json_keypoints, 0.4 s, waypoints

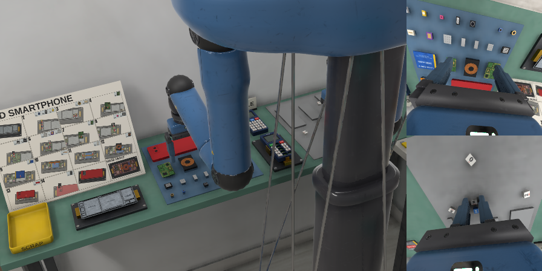R 396 -285 19, 0 0 -100, 2 100 0, 23. L 373 239 82, 0 0 -100, 0 100 0, 94. Base. Camera -842 538 1006, 79 -23 -57, -34 -94 -9
{"right": {"points": [396.0, -284.8, 139.0, 395.4, -306.3, 19.0, 396.1, -262.8, 19.1]}, "left": {"points": [373.2, 239.2, 202.3, 373.2, 296.2, 82.3, 373.2, 182.2, 82.3]}, "base": [0.0, 0.0, 0.000]}

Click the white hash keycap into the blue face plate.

{"right": {"points": [396.0, -284.9, 139.1, 395.6, -298.3, 19.1, 396.1, -270.9, 19.2]}, "left": {"points": [373.0, 239.0, 202.6, 373.0, 296.1, 82.6, 373.0, 182.1, 82.6]}, "base": [0.1, 0.0, 0.000]}
